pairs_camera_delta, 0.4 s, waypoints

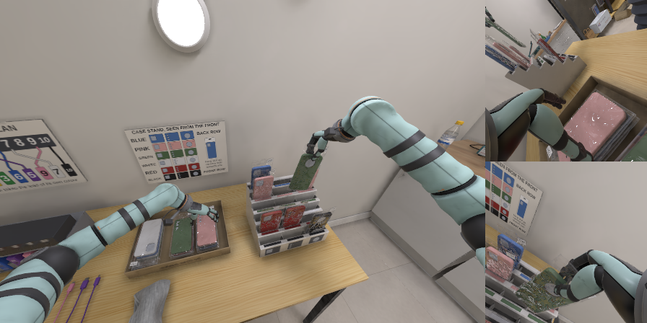R 234 -19 544, -19 81 55, -12 -58 81, 7, tips 13 29 105, 20 48 105, 5 48 105. L -156 248 665, 3 79 61, -99 13 -11, 81, tips 12 11 103, 18 -90 104, 3 -89 105. Base. Head 6 32. Camera 674, -1 -82 -57

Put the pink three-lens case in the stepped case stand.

R: position x=+62 y=+17 z=+27 rotation rx=+7.6 ry=-3.8 rz=-4.5 grip=-7 thumb thumb_x=+1 thumb_y=+13 thumb_z=-4 index index_x=-1 index_y=-5 index_z=-2 middle middle_x=+0 middle_y=-6 middle_z=-3 | L: position x=+1 y=+4 z=+13 rotation rx=-2.7 ry=-2.6 rz=-1.8 thumb thumb_x=+0 thumb_y=+0 thumb_z=+0 index index_x=+0 index_y=+0 index_z=+0 middle middle_x=+0 middle_y=+0 middle_z=+0 | base forward=+0 left=+0 turn_left=+0.0 | head pan=+0.0 tilt=+0.1
